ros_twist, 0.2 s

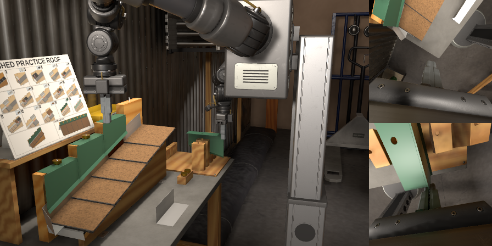R 252 -499 158, -1 0 -100, -7 -100 0, 1. L 441 300 415, 0 0 -100, -97 -26 0, 0. Base. Camera -54 1236 652, 27 -93 -24, -96 -27 -1

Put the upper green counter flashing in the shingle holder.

right_twist: {linear: {x: -0.001, y: 0.004, z: -0.098}, angular: {x: 0.00, y: 0.00, z: 0.00}}
right_gripper: {position: 0.000}
left_twist: {linear: {x: 0.000, y: 0.000, z: 0.000}, angular: {x: 0.00, y: 0.00, z: 0.00}}
left_gripper: {position: 0.000}
cmd_vel: {linear: {x: 0.000, y: 0.000}, angular: {z: 0.00}}
